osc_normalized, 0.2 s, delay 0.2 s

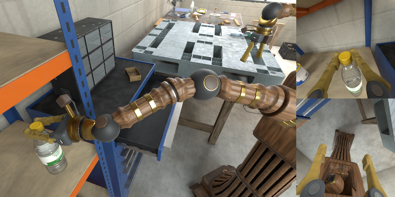R 364 24 1180, 0 0 -100, 0 -100 0, 100. L 315 982 1165, 54 83 -15, 84 -55 1, 24. Camera -99 850 1533, 68 -36 -63, -45 -89 3

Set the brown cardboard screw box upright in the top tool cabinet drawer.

[0.000, 0.000, 0.000, 0.000, 0.000, 0.000, -1.00, 0.001, -0.002, -0.018, 0.000, 0.000, 0.000, 1.00]
